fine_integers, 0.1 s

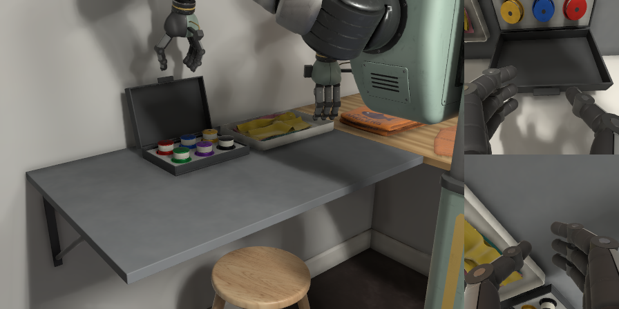R 416 -106 115, 9 -6 -99, -85 51 -11, 24, tips 0 -21 145, 23 20 147, 0 20 147, -23 19 147. L 684 186 245, 30 -1 -95, 10 99 2, 59, tips 0 40 145, 23 -37 147, 0 -37 147, -23 -37 147. Base. Camera -461 869 479, 75 -56 -35, -61 -79 -1
41628,-10624,11522,-15192,26840,-1516,2370,0,-2148,14484,2303,1972,14676,0,1991,14668,-2303,1947,14651,68393,18578,24523,1450,28362,103,5915,0,3951,14514,2303,-3737,14666,0,-3734,14665,-2303,-3730,14661,0,0,0

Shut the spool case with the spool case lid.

41632,-10644,11522,-15192,26839,-1509,2400,0,-2163,14480,2303,1944,14687,0,1982,14668,-2303,1972,14661,70967,19189,24474,357,28030,29,5840,0,3952,14512,2303,-3795,14697,0,-3758,14663,-2303,-3680,14659,-22,3,-1
